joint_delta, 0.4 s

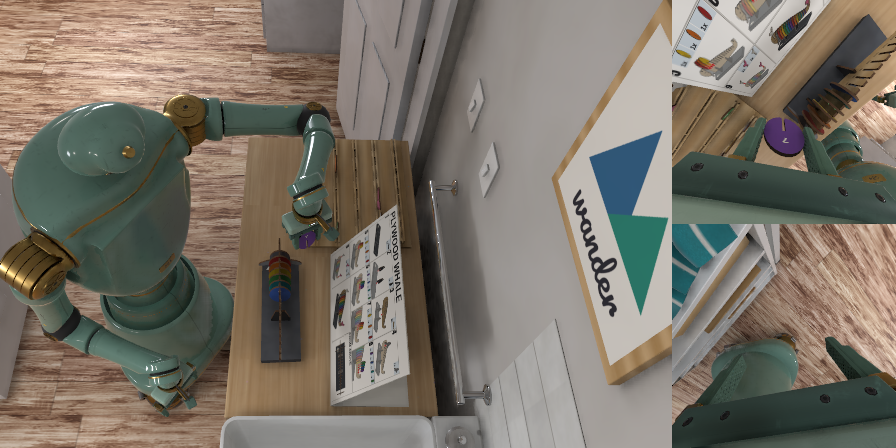R joints -4 5 -8 107 39 -112 45, 320 -221 610, 0 0 -100, 0 -100 0, 110. L joints 91 44 -69 111 140 -136 88, 465 197 990, -1 1 -100, -49 -87 0, 50. Torso joints 270. Base. Camera 842 -410 2200, -24 48 -85, 85 52 5

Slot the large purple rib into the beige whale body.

R500500500499500501500500 L527307481409493484395492 B500500500
